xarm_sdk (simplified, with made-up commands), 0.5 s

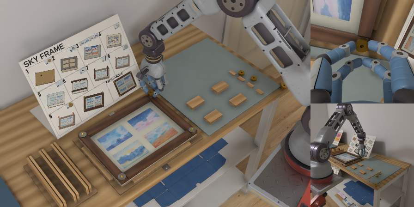R 879 74 860, 0 0 -100, 100 9 0, 19, tips 18 -18 146, 18 17 146, -18 6 142, -18 -6 142. Base. Camera 155 914 1919, 45 -53 -72, -76 -65 0
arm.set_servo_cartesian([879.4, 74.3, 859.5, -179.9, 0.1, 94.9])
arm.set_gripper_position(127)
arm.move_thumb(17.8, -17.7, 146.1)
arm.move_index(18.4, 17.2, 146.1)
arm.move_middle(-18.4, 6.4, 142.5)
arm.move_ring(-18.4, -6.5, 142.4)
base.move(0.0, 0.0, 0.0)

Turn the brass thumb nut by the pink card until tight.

arm.set_servo_cartesian([862.8, 83.7, 859.6, -180.1, -0.1, 27.2])
arm.set_gripper_position(28)
arm.move_thumb(18.0, -7.5, 142.4)
arm.move_index(18.4, 3.1, 140.8)
arm.move_middle(-18.4, 2.6, 140.8)
arm.move_ring(-18.4, -2.6, 140.8)
base.move(0.0, 0.2, 0.0)
